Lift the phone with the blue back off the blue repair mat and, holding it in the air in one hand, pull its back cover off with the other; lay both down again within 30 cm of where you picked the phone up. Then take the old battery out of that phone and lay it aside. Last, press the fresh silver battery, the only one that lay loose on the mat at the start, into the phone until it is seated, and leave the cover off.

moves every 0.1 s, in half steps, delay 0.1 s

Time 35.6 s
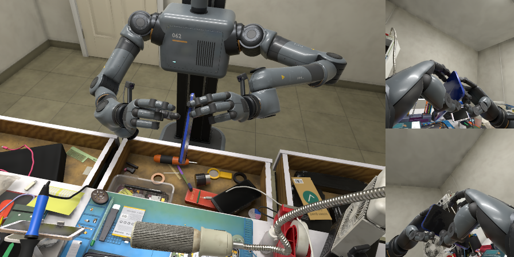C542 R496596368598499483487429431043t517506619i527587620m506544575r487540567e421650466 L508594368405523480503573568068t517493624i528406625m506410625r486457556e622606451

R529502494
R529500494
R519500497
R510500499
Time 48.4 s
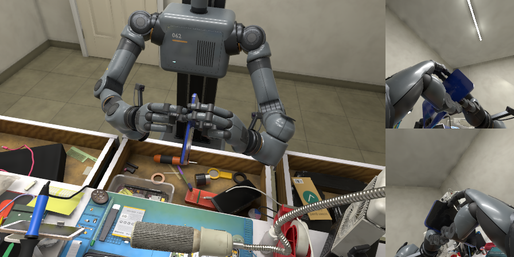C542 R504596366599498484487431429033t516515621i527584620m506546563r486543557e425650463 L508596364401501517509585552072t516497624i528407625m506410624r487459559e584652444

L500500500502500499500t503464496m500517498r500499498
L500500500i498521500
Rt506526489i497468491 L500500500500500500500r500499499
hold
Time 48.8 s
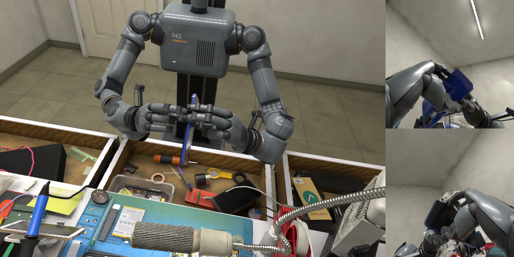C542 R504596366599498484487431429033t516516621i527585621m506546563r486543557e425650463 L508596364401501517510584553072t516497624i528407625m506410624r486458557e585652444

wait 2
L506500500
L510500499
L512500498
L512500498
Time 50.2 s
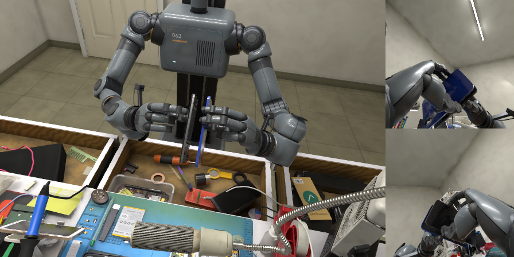C542 R504596366599498484487431429033t517516621i527585621m506546563r486543557e425650463 L517596362401501517510584553071t516497624i528407625m506410625r486458557e587651444

L519498497
L506498500
hold
Lt505464496
Rt504522490i497470493
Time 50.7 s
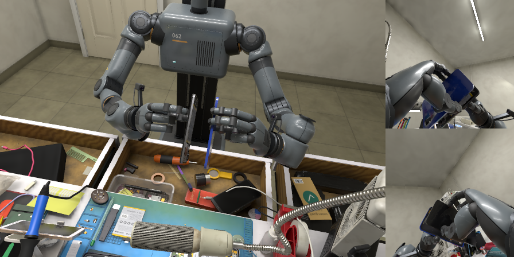C542 R504596366599498484487431429033t517516621i527585621m506546563r486543557e425650463 L520596362401501517510584553071t516497624i528407625m506410625r486458557e589650444

Rt504518491i497473494r500500499
Rt504515493i498476495
Rt503512494i498477496
Rt503510495i498478496
Rt502509495i498479496
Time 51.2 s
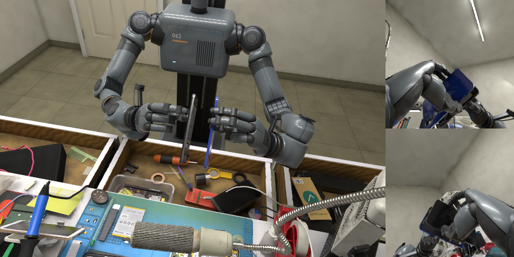C542 R504596366599498484487431429032t517517621i527586621m506546563r486543556e425650463 L520596362401501517510584553071t518497624i528407625m506411625r486458557e589650444

Rt502508495i498480496
Rt502508495 L504500499
Rt502508496i498481497 L523500496
Rt502508496 L540502492502498496500
Ri498482497 L538514489504492486500
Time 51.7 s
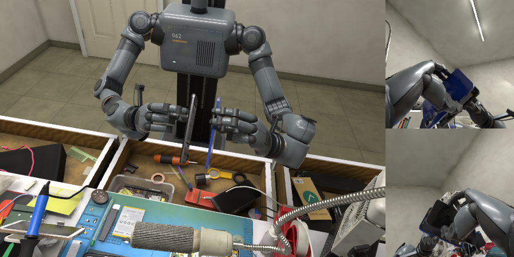C542 R503596366599498484487431429033t517516620i527586621m506546563r486543556e425650463 L522596361401501517510584553071t518497624i528407625m506411625r486458557e589650444

Ri498481497 L519526489505486475500
Rt502508496 L504530489505484469500
L499530490507484468500
L498532491508484467500
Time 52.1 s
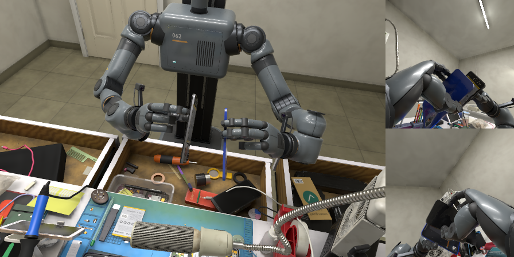C542 R504596366599498484487431429034t517516620i527586621m506546563r486543556e425650463 L527602358402519507520579558071t518497624i528407625m506411625r486458557e600646447

L497532490507484468500e552460511
L497532490507482468500t502464496e547456510
L497532490507482468500e542454509
L495532491507484468500e539448506
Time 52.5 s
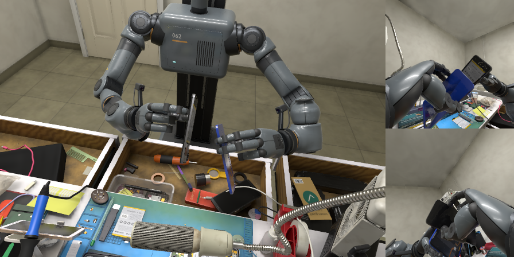C542 R504596366599498484487431429034t517516620i527586621m506546563r486543556e425650463 L527610355410543497530569566071t517497624i528407625m506411625r486458557e610637449

L494532490507484468500
L494532490507484468500
L494532490507484468500
L495532488507482468500
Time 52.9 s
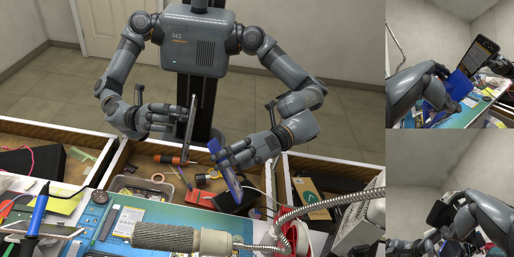C542 R504596366599498484487431429034t517516620i527586621m506546563r486543556e425650463 L526618352424564490537556574071t517497624i528408625m506411625r486458557e616625449

L495532488507482468500
L494532490507484468500
L494534490507484468500
L494534487507482468500
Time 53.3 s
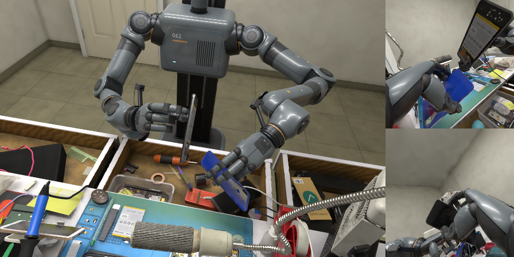C542 R504596366599498484487431429034t517516620i527586621m506546563r486543556e425650463 L525627349443581486539542582071t517497624i528408625m506411625r486458557e615618446

L492534488507482468500
L492534488507484468500
L494534487507484468500
L494534487507484468500
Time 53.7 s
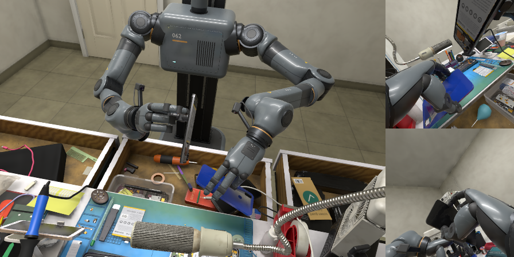C542 R504596366599498484487431429034t517516620i527586621m506546563r486543556e425650463 L525635346466593485537528589071t517497624i528408625m506411625r486458557e610617440

L491534487506484466500
L491538487506484466500
L491542487507484471500
L492550488504490480500
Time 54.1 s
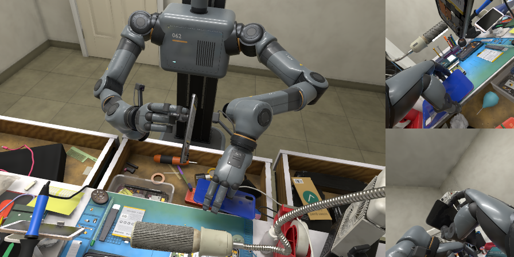C542 R504596366599498484487431429034t517516620i527586621m506546563r486543556e425650463 L524643343491599488530514594071t517497624i528408625m506411625r486458557e600617433

Rt501508496i499482497 L492554491501496489500
L496552495500498494500
L497542497
L497522497
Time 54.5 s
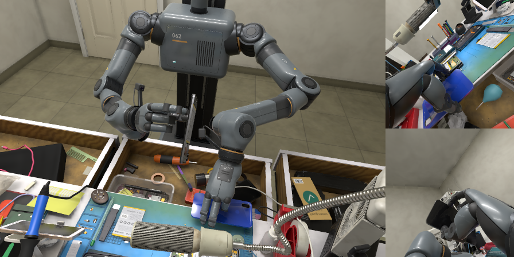C542 R504596366599498484487431429034t517516620i527586621m506546563r486543556e425650463 L523653342499599489528510595071t517497624i528408625m506411625r486458557e597620432

hold
hold
Lt504464496
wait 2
L501502502
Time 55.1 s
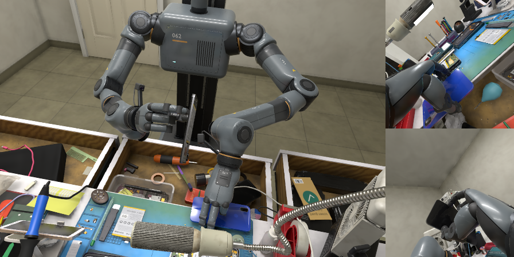C542 R504596366599498484487431429034t517516620i527586621m506546563r486543556e425650463 L523656341499599489528511595071t517497624i528408625m506411625r486458557e597621432

L501506502
L500508500
L498508501
L498508501e503494500
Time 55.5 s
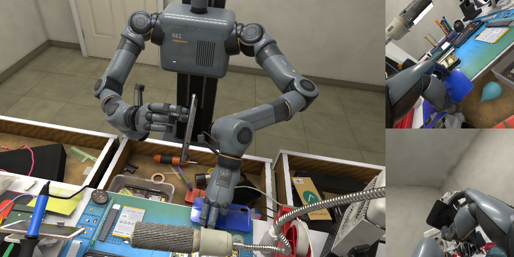C542 R504596366599498484487431429034t517516620i527586621m506546563r486543556e425650463 L523658341499599489528511595071t517497624i528408625m506411625r486458557e597622432

L498508501e503494500
L500498500e498506501
L500498500e497506500
hold
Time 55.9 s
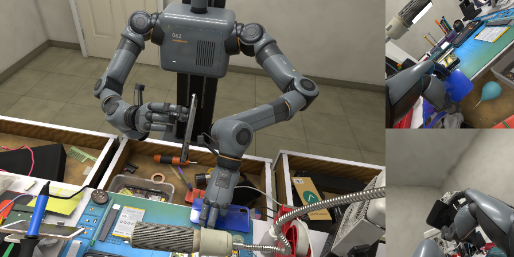C542 R504596366599498484487431429034t517516620i527586621m506546563r486543556e425650463 L523658341499599489528511595071t517497624i528408625m506411625r486458557e597622432

hold
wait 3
L499498498t503469497i499517500m499514498
L500500497t503474498i499515500m499511499
L500500497t502482500i499510501m499508500
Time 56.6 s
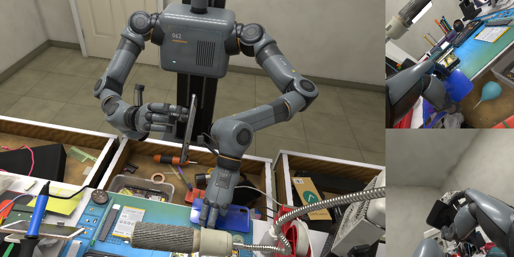C542 R504596366599498484487431429034t517516620i527586621m506546563r486543556e425650463 L523658341499599489528511595072t517497624i528407625m506411625r486458557e597622432

Lt501494500i500503500m500503500
Lt500499500i500500501m500501500
Lt499500500i500499500m500499500
L500500503i500501500m500500499
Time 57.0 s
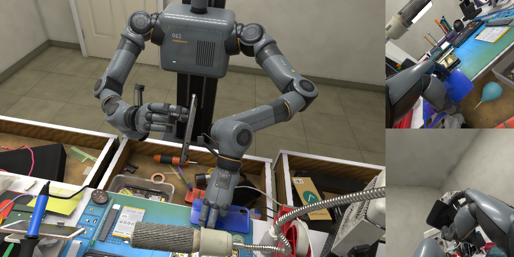C542 R504596366599498484487431429034t517516620i527586621m506546563r486543556e425650463 L523658341499599489528511595075t517499623i528406625m506410625r486458557e596622432

Lt500499501i500500499m500499500
L501498502t500501501i500498500m500498500
L501496502i500497500m500497500
Lm500498500
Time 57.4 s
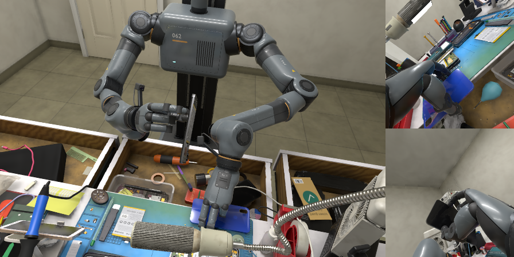C542 R504596366599498484487431429034t517516620i527586621m506546563r486543556e425650463 L523658341499599489528511595077t517501624i528405624m506408625r486458557e596622432

Li500501500m500497500r500501503
Lt500500499m500498500r500502506
Lr500502507
Lt500501499r500501506
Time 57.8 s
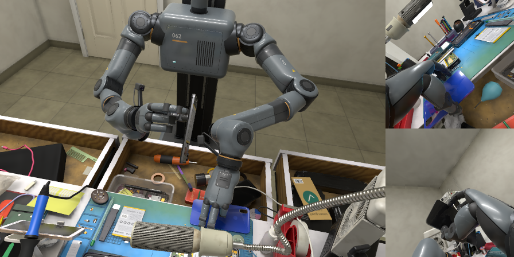C542 R504596366599498484487431429034t517516620i527586621m506546563r486543556e425650463 L523658341499599489528511595080t517501624i528404625m506405625r487459559e597622432

L498494501r500500504
L500476503t500501500
L504456505t500502500i500499500m500498500r500500502
L516436515r500500501
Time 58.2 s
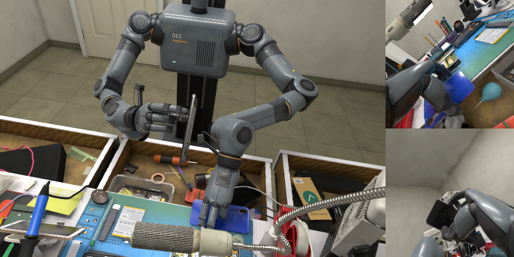C542 R504596366599498484487431429034t517516620i527586621m506546563r486543556e425650463 L523655341499599489528511595081t517502623i528405625m506405624r487460566e597620432

L529422525500500503500i500499500
L530424529499504511500
L526432528498510523500
L517448520499512530500
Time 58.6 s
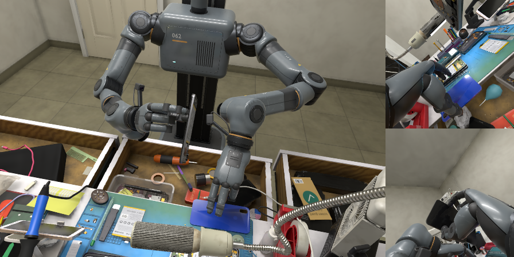C542 R504596366599498484487431429034t517516620i527586621m506546563r486543556e425650463 L528639347493599488529513595084t517504623i528404625m506403624r487460567e606615436

L512460514499512533500
L508466512497512534500e533500530
L508466512497512534500e532500531
L508466512497514534500e529498528
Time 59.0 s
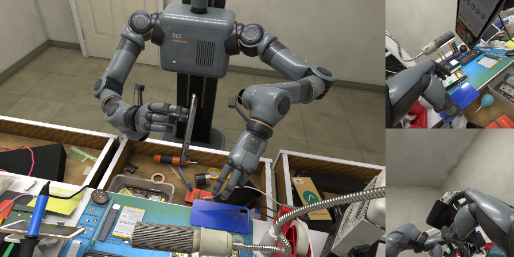C542 R504596366599498484487431429034t517516620i527586621m506546563r486543556e425650463 L530630350468594488534523591084t517504623i528404625m506403624r487460567e614615443

L508468509497514534500e524502525
L508468509497512534500e518508521
L506466510497512534500
L506466513497514534500
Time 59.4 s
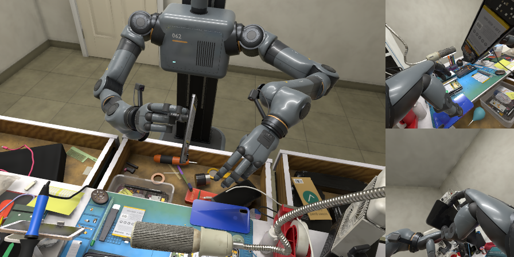C542 R504596366599498484487431429034t517516620i527586621m506546563r486543556e425651463 L530622352444582490535535587084t517504623i528404625m506403624r487460567e618616449

L506468510497512534500
L505470509497512534500
L505468509497514534500
L506468510499514533500
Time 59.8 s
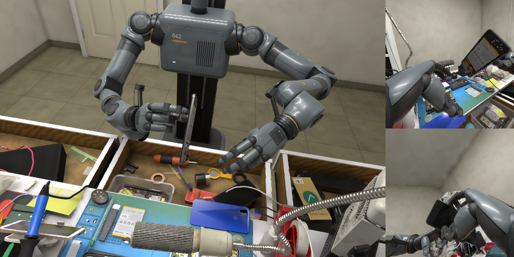C542 R504596366599498484487431429034t517516620i527586621m506546563r486543556e425650463 L531614355424565494533546582084t517504623i528404625m506403624r487460567e619622451

L506468510499512533500
L503468510497512534500
L503468510497514534500
L503470510497514534500
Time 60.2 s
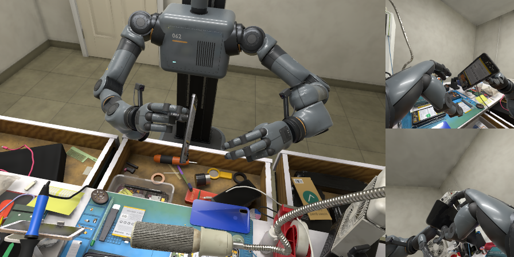C542 R504596366599498484487431429034t517516620i527586621m506546563r486543556e425650463 L531607357412547500529554579084t517504623i528404625m506403624r487460567e616630451

L502470509497512534500
L502470509497512534500
L501468510497514534500
L489468512497514534500
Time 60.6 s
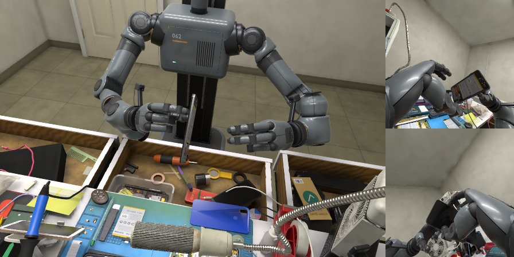C542 R504596366599498484487431429034t517516620i527586621m506546563r486543556e425650463 L532599359402520510520564574084t517504623i528404625m506403624r487460567e606643450

L472472516497512531500
L443482519498508520500e465522493
L422492519499504511500e474510491
L431498514e481506493
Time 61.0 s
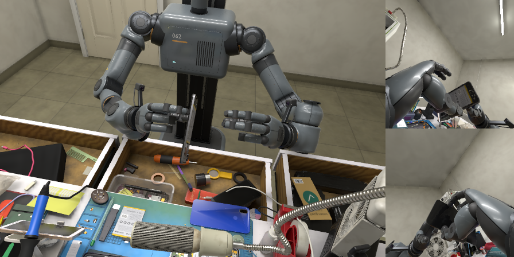C542 R504596366599498484487431429034t517516620i527586621m506546563r486543556e425650463 L523593363401502517513568572084t517504623i528404625m506403624r487460567e598648448

L451500510
L477500507
hold
hold
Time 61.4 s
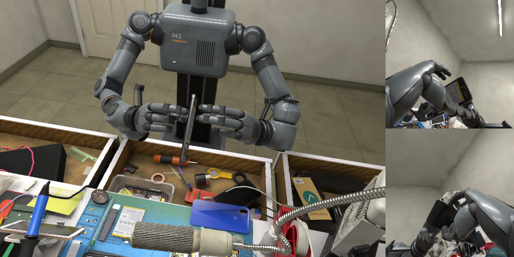C542 R504596366599498484487431429034t517516620i527586621m506546563r486543556e425650463 L514593365401500517513568572084t517504623i528404625m506403624r487460567e596649447

hold
L488500502501500502500t500498500i500501500m500501500
L478502505504500505500t500499500
L475502505t500499500i500501500m500502500
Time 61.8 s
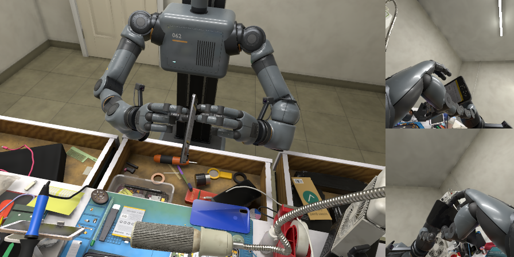C542 R504596366599498484487431429034t517516620i527586621m506546563r486543556e425650463 L512594365401498517512568573082t517502623i528404625m506403624r487460567e595649447

L480502504501498502500
L485498504
L488498505
hold
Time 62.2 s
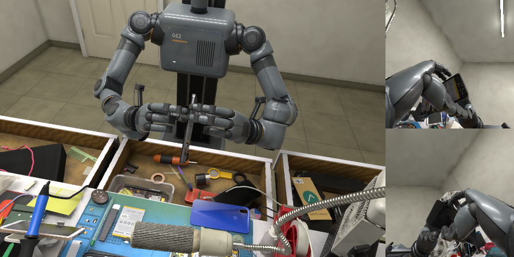C542 R504596366599498484487431429034t517516620i527586621m506546563r486543556e425650463 L508594366401498516510567573081t517502623i528405625m506405624r487460567e595650447

L497500500
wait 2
Lt500496500i500503500m500503500
Lt500494500i499506500m500505500
Lm500505500
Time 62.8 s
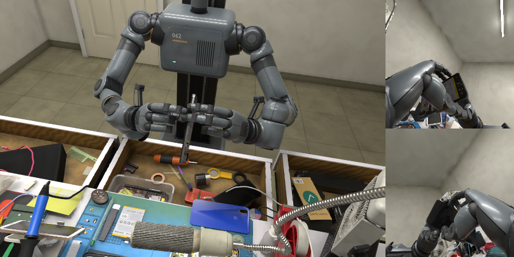C542 R504596366599498484487431429034t517516620i527586621m506546563r486543556e425650463 L508594366401498516511567573077t517500623i528406625m506406624r487460567e594650447

Lt500499500i500501500m500501500
Lt500495501i500501501m500502500r500500499
Lt500490501i500504501m500505500r500500497
Lt501487501i500506501m500507500
Li500505500r500500497
Lt501488500i500505500r500500497
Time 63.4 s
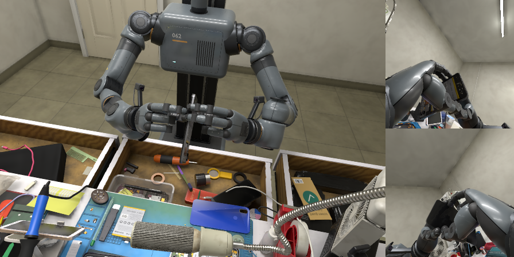C542 R504596366599498484487431429034t517516620i527586621m506546563r486543556e425650463 L508594366401498516511567573069t517495624i527411625m506409625r487460564e594650447

Lr500500497
Lm500507500r500500497
Lt501491500i500504500m500505500
Lt500497500i500501500m500502500r500500501
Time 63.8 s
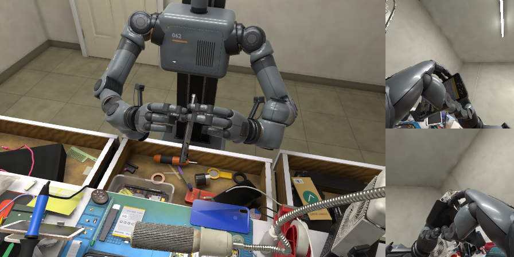C542 R504596366599498484487431429034t517516620i527586621m506546563r486543556e425650463 L508594366401498516510567573069t517495624i527411625m506409625r487460560e594650447

L498500501501502502500t500501500i500499500m500499500
hold
L498500501500504503500
hold
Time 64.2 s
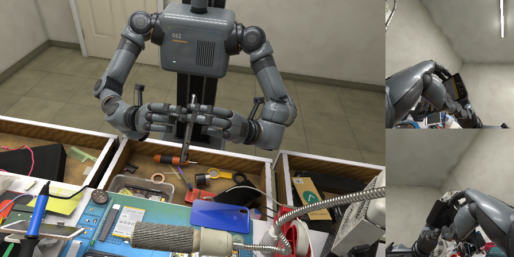C542 R504596366599498484487431429034t517516620i527586621m506546563r486543556e425650463 L508594366402496518511567573072t516497624i528410625m506407625r487460562e593650447

hold
hold
Lt500497500m500502500r500500505
Lt501492500i500503500m500505500r500500502
Lt501487500i500506500m500507499r500499498
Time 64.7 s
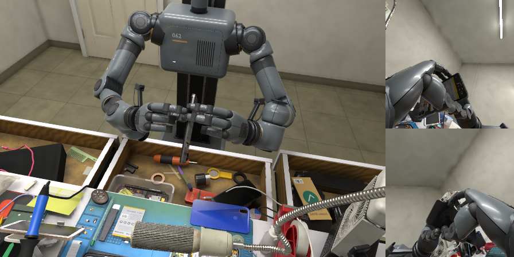C542 R504596366599498484487431429034t517516620i527586621m506546563r486543556e425650463 L508594366402496518511567573071t516496624i528410625m506407625r487460564e593651446

Lr500500497
Lt501487500i500507500m500508500r500500497
Lm500508500r500500497
hold
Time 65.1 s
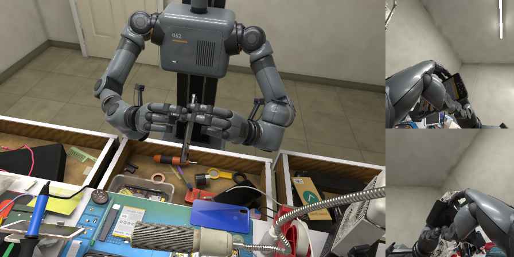C542 R504596366599498484487431429034t517516620i527586621m506546563r486543556e425650463 L507594366402496518511567573069t517495624i527411625m506408624r487460561e593651446

Lr500499497
hold
Lt501479499i499510500m500511499r500499499
L498500501498500501500t502471497i499514500m500515498r500499499
L500500500496500501500t502470497
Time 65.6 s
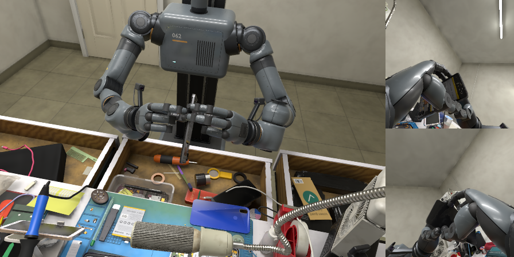C542 R504596366599498484487431429034t517516620i527586621m506546563r486543556e425650463 L507594366402496518511568573068t516495624i527411625m506409625r487458558e592651446

Li499515499m500516498r500499499
hold
Lt502470496
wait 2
Rt503508497
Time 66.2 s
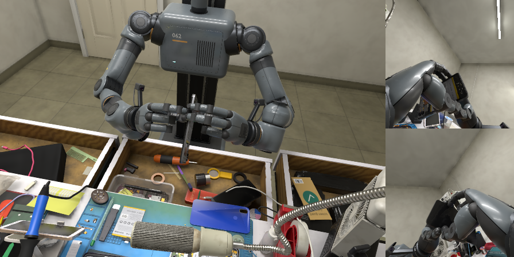C542 R504596366599498484487431429034t516516620i527586621m506546563r486543556e425650463 L507594366402496519511569572067t516494624i527412625m506409624r486457557e592651446

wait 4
R498500501t503506497i499485498
Rt503504497i499487498
R497498503t501502499i499493499
R496498501t499500500i500499500 L500498500
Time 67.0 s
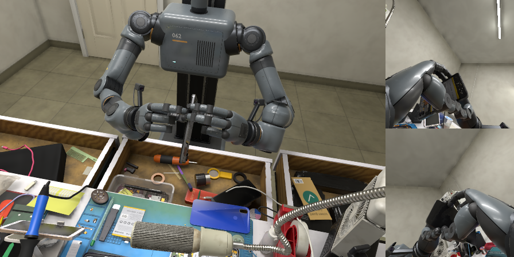C542 R503596366599498484487431429035t517515619i527586621m506546563r486543556e425650463 L507594366402496519511569572067t517495624i527412625m506409624r486457557e592651446

R496500501t500501500
hold
R498500501i500500499
hold
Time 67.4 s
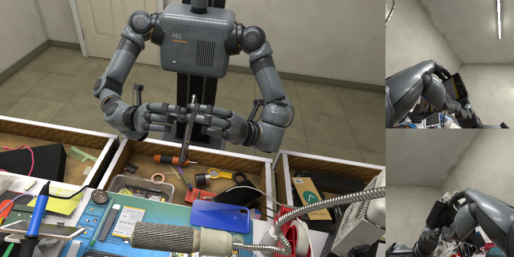C542 R503596366599498484487431429034t516515619i527585621m506546563r486543556e425650463 L507594366402496518511569572067t516495624i527412624m506410624r486457557e592651446

hold
R481500506 L501500502
R460500508 L507500499
R441504508500506503500t500497500i500501502m500499504r500499503 L521498498
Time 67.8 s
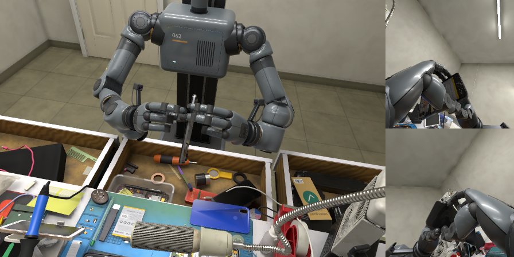C542 R501596367599498484487431429034t516515619i527585620m506546563r486543556e424650464 L508594366402496518511569572067t516495624i527412624m506410624r486457557e592651446

R433510507500512506500t500494500m500498507r500499505 L532500494499502498500
R434516506499520508500t500493500i500501501m500498507r500499505 L526510491494504490500
R442520502498526513500t500493501m500500507r500499505 L511518488489508481500
R449522499499528517500r500499505 L495524488485512473500
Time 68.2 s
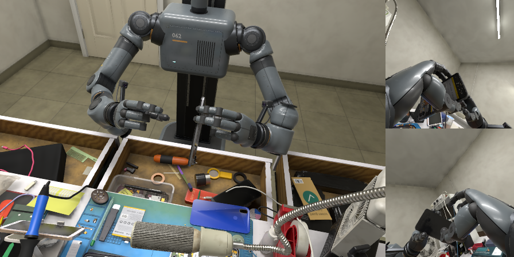C542 R487598367597501475483430430038t516510619i527587622m506543569r487542560e416651471 L513595365402499520514570571067t516495624i527412624m506410624r486457557e593650446

R458522497500526518500m500500503r500499505 L487526488483512470500
R465520496501524520500m500500502 L484526487483512470500e497458466
R469518495502522524500t501499500 L482528489483512470500
R474518494503518529500 L484528490481512469500
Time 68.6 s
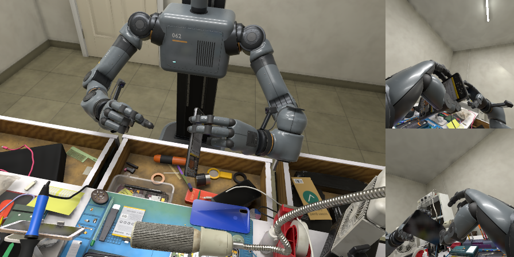C542 R476604366587516454479427435043t516506620i527587621m506544574r487540566e407649478 L511602362407525528537572558067t516495624i527412624m506410624r486457557e591641438

R474516494503516529500 L484526490481512469500
R474516494503514529500 L482526489483512470500
R475516495505510530500 L481528490483512470500t502476494i499517498m500516498
R476516494506508532500 L481528490483512470500t501484495i499515498m500515498
